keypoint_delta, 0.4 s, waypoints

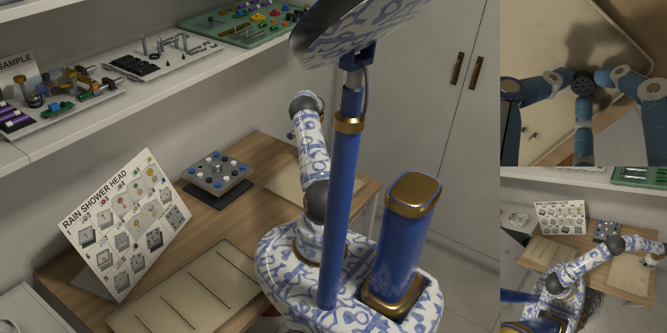R 229 1091 1541, 0 100 0, 53 0 85, 24, tips 0 -20 146, 17 10 147, -18 10 147. Base. Camera 1118, -1 59 81, 100 2 0

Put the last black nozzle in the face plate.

R500502500511500517489500484t500508497i490494495m510494495 B500500500
